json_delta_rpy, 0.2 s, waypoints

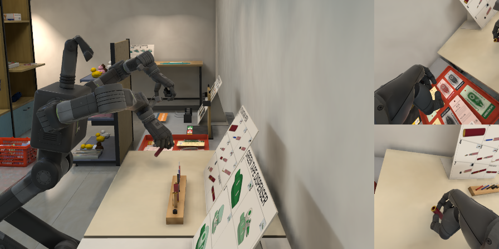R 473 -87 60, 2 31 -95, 82 -55 -16, 3, tips 17 34 106, 18 59 107, 7 45 63, -10 42 56, -22 41 51. L 458 221 204, 0 0 -100, -96 26 0, 10, tips 17 -29 106, 18 -65 108, 6 -43 74, -10 -40 66, -21 -39 60. Base. Camera 643 -1954 582, -4 97 -22, 100 4 -1

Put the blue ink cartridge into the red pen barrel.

{"right": {"position": {"x": -0.5, "y": 9.2, "z": 2.2}, "rotation": {"roll": 2.3, "pitch": -7.2, "yaw": 15.4}, "grip": 0.00, "thumb": {"thumb_x": 0.9, "thumb_y": 8.2, "thumb_z": -3.3}, "index": {"index_x": 1.4, "index_y": -8.2, "index_z": -4.4}, "middle": {"middle_x": 0.0, "middle_y": 0.0, "middle_z": -0.1}, "ring": {"ring_x": -0.1, "ring_y": 0.2, "ring_z": -0.1}, "little": {"little_x": 0.3, "little_y": -0.4, "little_z": 0.2}}, "left": {"position": {"x": -0.2, "y": -0.7, "z": -0.1}, "grip": 0.10, "thumb": {"thumb_x": 0.0, "thumb_y": 0.2, "thumb_z": 0.1}, "index": {"index_x": -0.1, "index_y": -0.1, "index_z": 0.0}, "middle": {"middle_x": -0.1, "middle_y": 0.1, "middle_z": 0.1}, "ring": {"ring_x": 0.0, "ring_y": 0.0, "ring_z": 0.2}, "little": {"little_x": 0.3, "little_y": 0.6, "little_z": -0.2}}, "base": {"forward": 0.0, "left": -0.1, "turn_left": 0.0}}
